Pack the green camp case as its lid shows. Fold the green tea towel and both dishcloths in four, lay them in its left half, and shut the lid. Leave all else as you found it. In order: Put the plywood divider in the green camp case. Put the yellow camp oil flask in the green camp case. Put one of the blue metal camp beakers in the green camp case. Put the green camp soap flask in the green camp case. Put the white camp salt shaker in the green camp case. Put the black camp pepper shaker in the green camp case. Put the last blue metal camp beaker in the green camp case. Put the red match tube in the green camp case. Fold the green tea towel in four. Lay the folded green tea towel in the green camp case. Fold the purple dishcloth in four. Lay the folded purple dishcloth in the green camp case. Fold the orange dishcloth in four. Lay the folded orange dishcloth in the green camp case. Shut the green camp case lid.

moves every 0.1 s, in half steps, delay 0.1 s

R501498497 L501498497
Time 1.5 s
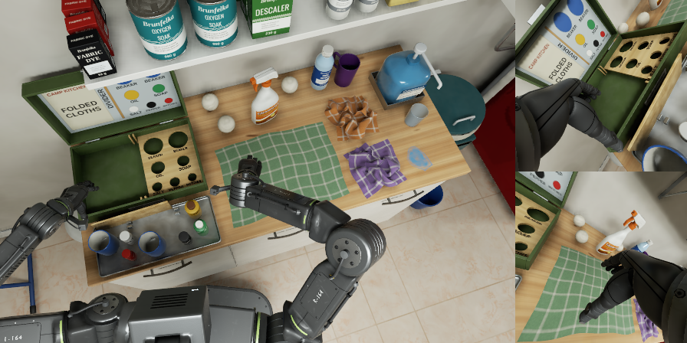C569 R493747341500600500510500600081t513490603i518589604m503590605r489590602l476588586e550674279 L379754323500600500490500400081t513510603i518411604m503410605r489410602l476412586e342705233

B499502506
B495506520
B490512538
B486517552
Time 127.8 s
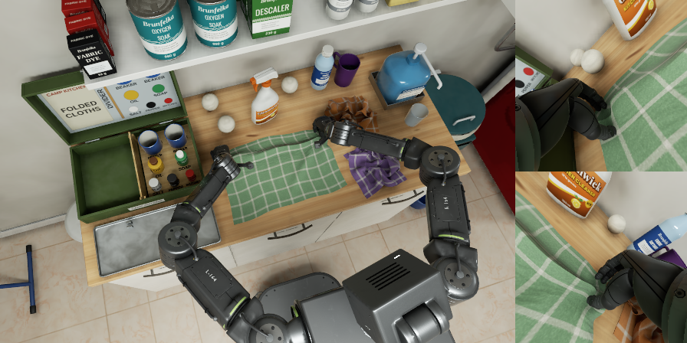C569 R559793403499600502469498595029t512513605i518554606m503555605r490549602l476542592e625722340 L475793375500600502528502404033t512490604i517447606m504443605r490451602l477425591e454721287

R503506501i500493499m500495500r500495500 Lt500494500i500507499m500505500r500505500
Ri500492499m500495500r500495500 Lt500494500i500505499m500505500r500505500
R502508499i500492499m500494499r500495500 Lt500494500i500502499m500505500r500505500
Ri500493500m500495500r500495500 Lt500493500m500505500r500504500
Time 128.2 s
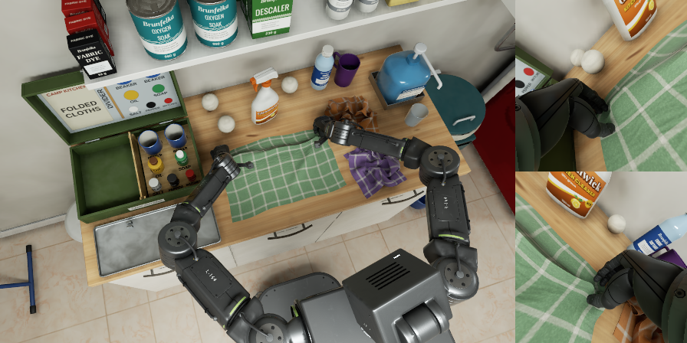C569 R559793403499600502469498595023t513514605i518549606m503549605r490543602l476540592e625722340 L475793375500600502528502404023t512486604i518453606m504449605r489457602l477425591e454721287

Ri500496499m500495500 Lt500493500m500506500
Ri500499499m500495500 Lt500492500m500506500
Rm500495500 L499506498t500492500m500506500
Rm500495500 Lt500497499m500506499
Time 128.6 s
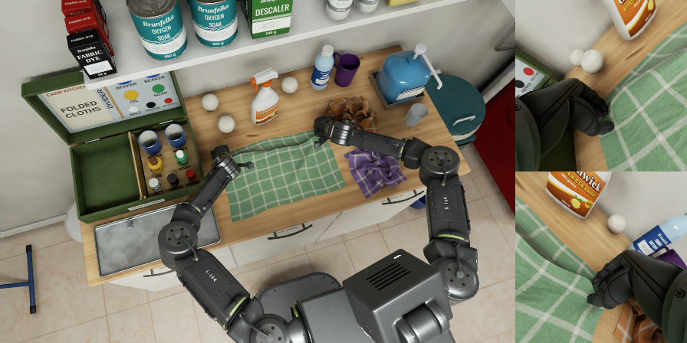C569 R559793403499600502469498595017t513515605i518545606m503543605r490539603l476540592e625722340 L475792375500600502528502404016t512482605i518453605m504454606r489461602l477425591e454721287

Rt499511499i499496499m500499499 L499508498m500506499
Rt500516498i499494499m500499499 Lt500493499i500501500m500501499l500501500
Rt500518497i499492498m500499499 Lt500488498i500503499m500501499
Rm500498499 Lt501484497i500505498m500502498
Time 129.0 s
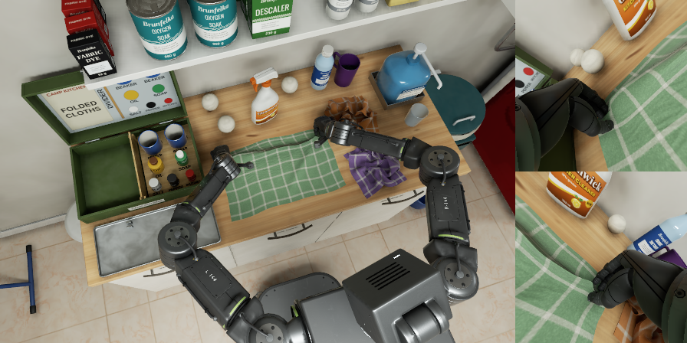C569 R559793403499600502469498595009t513520604i518544605m503540605r490538602l476540592e625722340 L475793375500600502528502404012t513481604i518454605m504459605r489461602l477425591e454721287

R502506499t500510498i500493498m500497499 Ll500501500
Lm500502499
R502508499t501510497 Ll500501500
Rt501511497i499492497m501497499 Ll500501500
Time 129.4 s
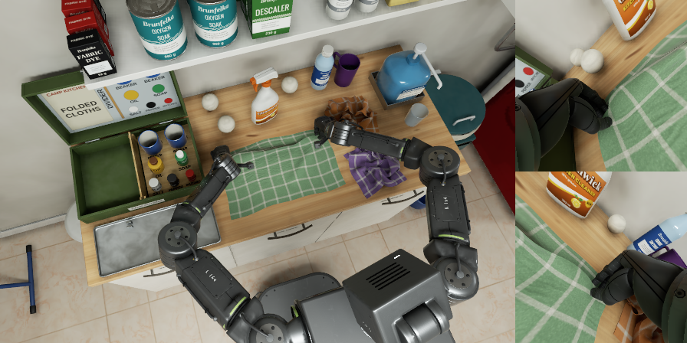C569 R559793403499600502469498595002t513526604i518542605m503539605r490538602l476540592e625722340 L475793375500600502528502404006t513475604i518454605m504459605r489461602l477427592e454721287

Ri498492497m501496499
L498508501l500501500
Rt501512497 Li499505498
Ri499492497 Ll500501500
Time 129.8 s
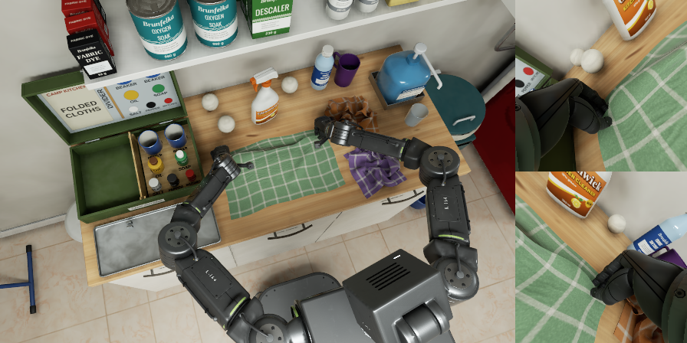C569 R559793403499600502469498595001t513526604i517542605m504537605r490538602l476540592e625722340 L475793375500600502528502404006t513475604i518454605m504459605r489461602l477428592e454721287

hold
L500506500l500501500
hold
L500508500l500501500
hold
Ll500501500
L498506501
Ll500501500
hold
L500508500l500501500
R502506499
Ll500501500
R502508499 L500506500
Ll500501500
hold
Ll500501500
hold
Ll500501500
Ll500501500
hold
Rt501515496i499490496m500497498 Lt501487496i500507498m500503499l500501500
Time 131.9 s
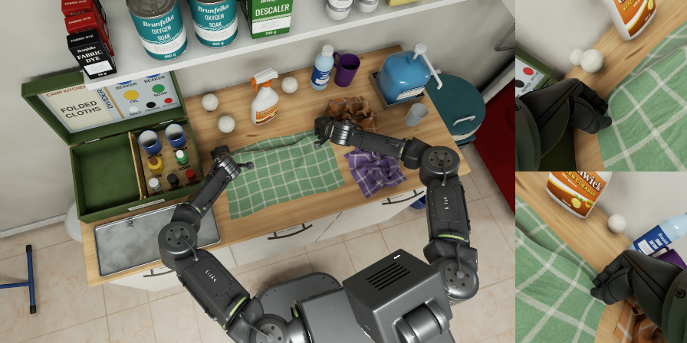C569 R559793403499600502469498595001t513526604i517542605m504537605r490538602l476540592e625722340 L475793375500600502528502404006t513475604i517454605m504459605r489461602l477434592e454721287

Rt502522492i499486494m500495497 Lt502479493i499511496m500505498l500502500
Rt502524491i499485493m500494497 Lt502478491i499512495m500506497
R503508501t503524490i499484493 Lt502479492i499512495l500502500
R503506501 Li500513495m501506497l500502500
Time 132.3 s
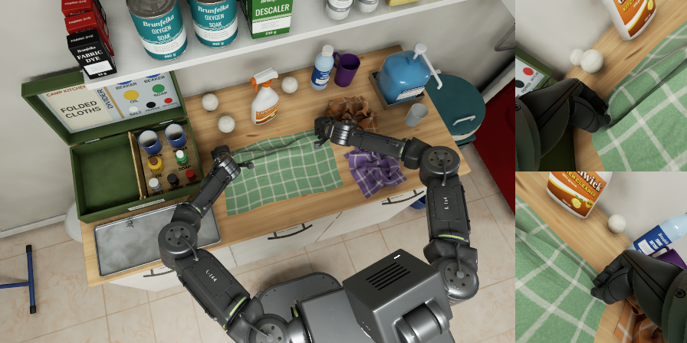C569 R559793403499600502469498595000t513527604i517542605m503537605r490538602l476540592e625722340 L475793375500600502528502404000t513470603i517455605m503460605r489461602l477436592e454721287

R504502499t503525490 L499500496
R503494497 L499492496t502480492i499514495l500502500
R504486494 L500484494m501506497
R505476490 L501476491i497515494m501507497l500502500
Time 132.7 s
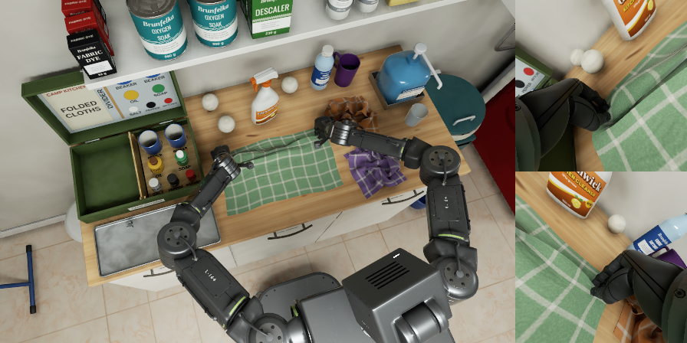C569 R559792403500600502469498595000t513527604i518541605m503538606r490538602l476540592e625722340 L475792375500600502528502404000t515467603i519454606m503461605r489461602l477438592e453721287

R506470485 L504470486t501482492i498516493
R506468485 L504468486i498517493m502507497
R506468487 L504468488l500502500
R503470489 L503470491
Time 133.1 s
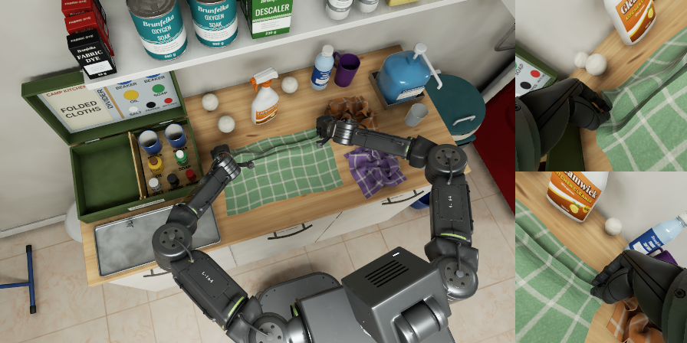C569 R560787401500600502469498595000t513527604i518540605m503538606r490538602l476540592e628719339 L475787373500600502528502404000t515466603i520455606m503463605r489461602l477439592e451719285

R503472489 L504472492t500481492
R503476491 L501476491l500501500
R504480492 L502480493l500501500
R502484493 L502484493t500481491
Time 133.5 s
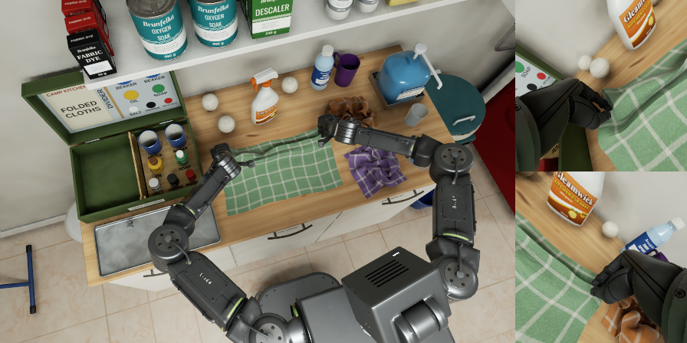C569 R560783399499600502469498595000t513527604i518540605m503538606r490538602l476540592e631717339 L476783372500600502528502404000t516466603i522456606m503463605r489461602l476441592e450717284

Ll501501500
Ll501501500
hold
Ll500501500
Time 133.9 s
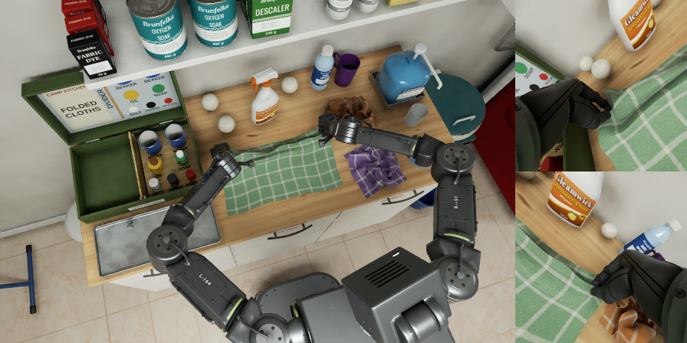C569 R560781399499600502469498595000t513527604i518540605m503539606r490538602l476540592e631716339 L476781372500600502527502404000t516466603i522455606m503463605r489461602l477442592e449716283

hold
hold
Ll500501500
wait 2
R503486495503500501500 L501486496503500501500l500501500
R503472491505500503500 L503472491504500501500
R506454485508500504500e516478497 L504454486507500502500e487476487
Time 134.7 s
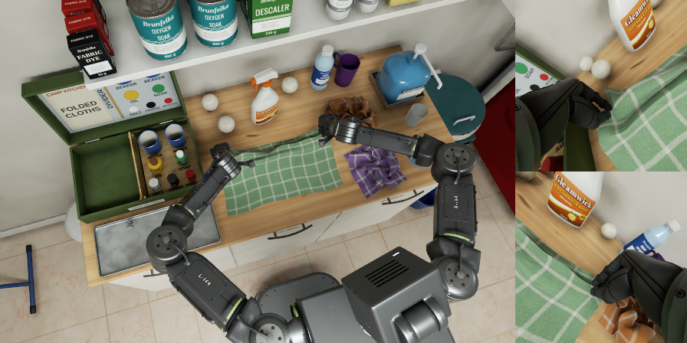C569 R560781399499600503469497595000t513527604i518540605m503539606r490538602l476540592e632716339 L476780372499600502527502404000t516466603i522455606m503463605r489461602l477444592e449716283

R506444481508500504500 L505444482509500503500l500501500
R506438481509500503500 L505438482509500503500
R506438481509500503500 L506438481509500503500
R506438481509502503500 L505438484509500503500l500501500
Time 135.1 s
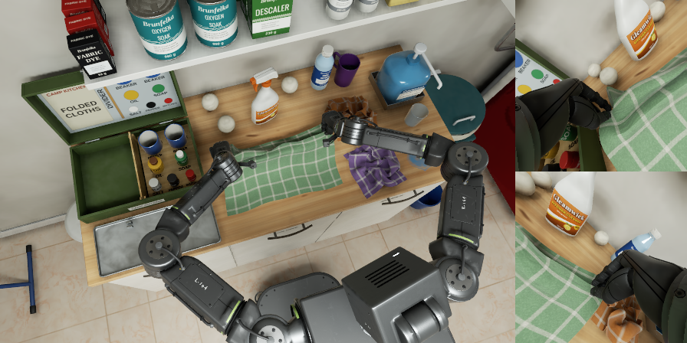C569 R561771396497600508469491595000t513527604i518540605m503539606r490538602l476540592e636712338 L477771369498600508528508404000t516466603i522455606m503463605r490462602l477445592e446711280

R506438481509502503500 L505438484509500503500
R505436484509500503500 L505438484509500503500
R504436486509500503500 L506436485511500503500l500501500
R503436489509500503500e513474494 L503436489511500503500e494472487
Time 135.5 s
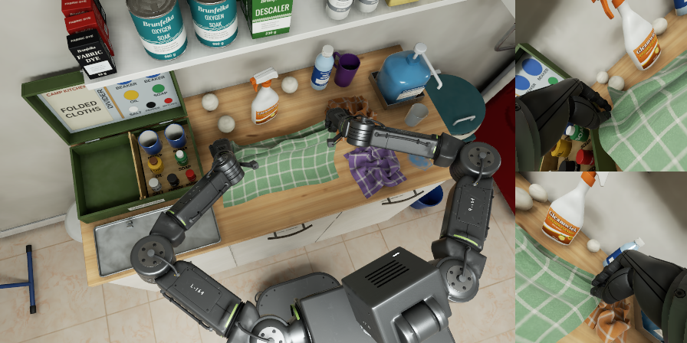C569 R562760394495599514470485594000t513527604i518540605m503539606r490538602l476540592e641708336 L477760367496599514527514405000t516466603i522455606m503463605r490462602l477446592e444708276

R503436491511500503500e511472494 L502436493511500503500e494476487
R503436495511500503500 L501436496509500503500l500501500e498472492
R501436497511500503500 L499436498509500503500
R500436500509500503500 L500436500511500503500
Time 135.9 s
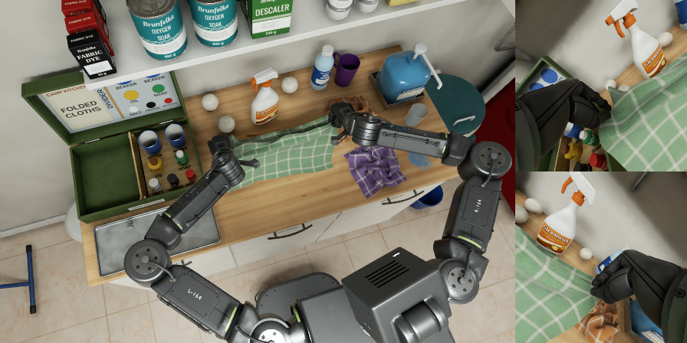C569 R562749393493598520470479593000t513527604i518540605m503539606r490538602l476540592e643704334 L477749366494598520527521406000t516466603i522455606m503463605r490462602l476447592e442704273

R500434500509500503500 L501436502511500503500l501501500
R500436500510500505500 L501434502511500503500
R498436501512500504500 L500436500509500503500
R501442502511500503500e499480498 L500442500509500503500l500501500
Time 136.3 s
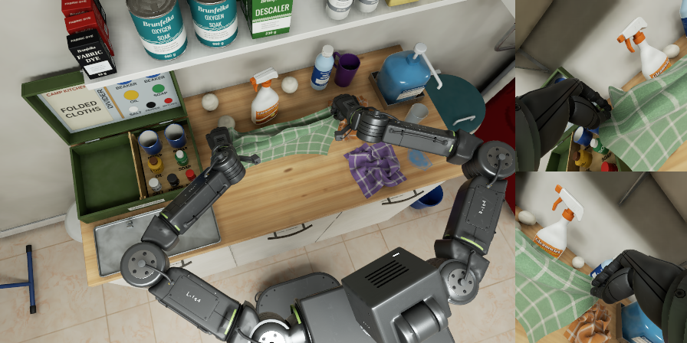C569 R562738393491596526471472591000t513527604i518540605m503539606r490538602l476540592e645701333 L477738367492596527527528408000t516466603i522455606m503463605r490462602l477447592e442700272

R501448502509500501500e497480499 L500448500509500503500
R500458500507500502500e497484499 L498460501508500504500
R500470500505500503500e499490498 L498470501507500502500l500501500
R499480498 L500482500
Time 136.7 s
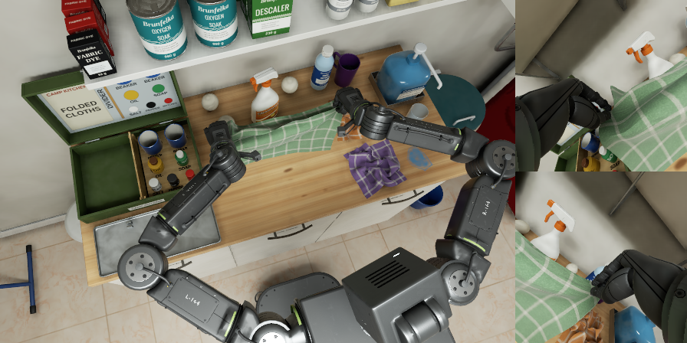C569 R562729394489594531471467590000t513527604i518540605m503539606r490538602l476540592e645697333 L477729367491594532526533409000t516466603i522455606m503463605r490462602l477448592e442697271

R501492497 Ll501501500
L501496497l501501500
hold
R501498497 Ll500501500
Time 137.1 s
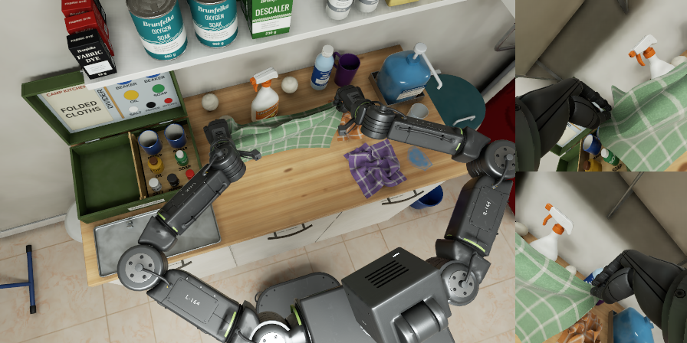C569 R562728394489594532471466590000t513527604i518540605m503539606r490538602l476540592e645696333 L477727368491594533526534410000t516466603i522455606m503463605r490462602l477449592e442697270

hold
Ll500501500
Ll501502500
hold
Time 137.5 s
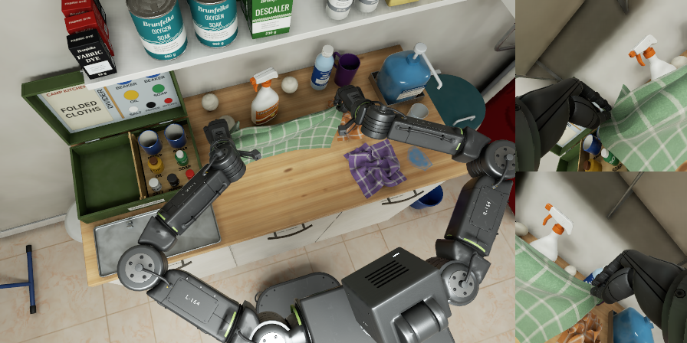C569 R562727394489594532471466590000t513527604i518540605m503539606r490538602l476540592e645696332 L477727368491594533526534410000t516466603i522455606m503463605r490462602l476450592e442697270

hold
Ll500501499
hold
Ll500501500
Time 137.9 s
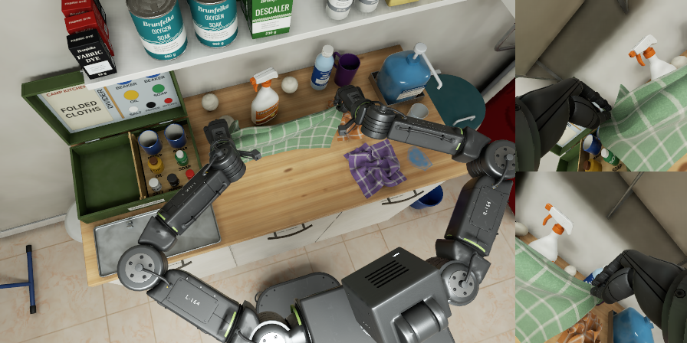C569 R562727394489594532471466590000t513527604i518540605m503539606r490538602l476540592e645696332 L477727368491594533526534410000t516466603i522455606m503463605r490462602l477452591e442697270

hold
hold
hold
Ll500501500
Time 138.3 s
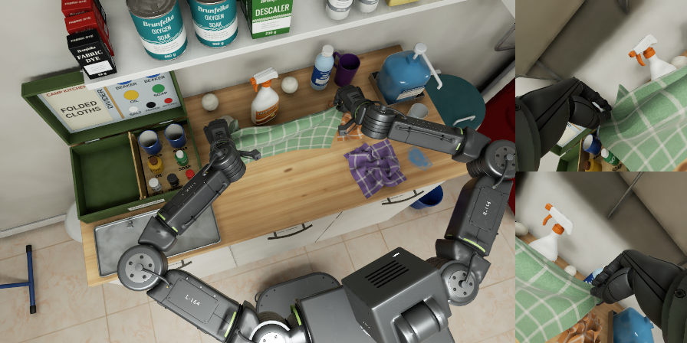C569 R562727394489594532471466590000t513527604i518540605m503539606r490538602l476540592e645696332 L477727368491594533526534410000t516466603i522455606m503463605r490462602l477452592e442697270

hold
hold
Ll501501500
hold
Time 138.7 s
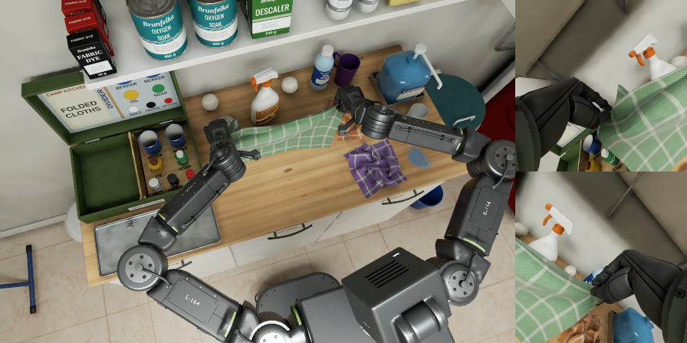C569 R562727394489594532471466590000t513527604i518540605m503539606r490538602l476540592e645696332 L477727368491594533526534410000t516466603i522455606m503463605r490462602l477454592e442697270

hold
Ll500501500
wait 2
Ll500501500
R500500500 L500500500
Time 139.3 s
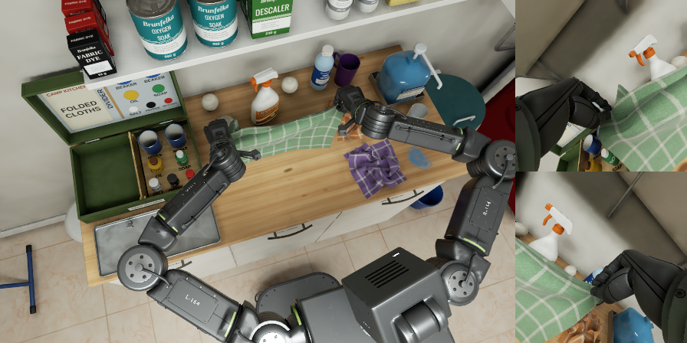C569 R562728394489594532471466590000t513527604i518540605m503539606r490538602l476540592e645696332 L477727368491594533526534410000t516466603i522455606m503463605r490462602l477455592e442697270

R498504507 L497508505
R496510514502500499500 L496516512l501501500
R494516521 L494524521
R492520526 L492530528
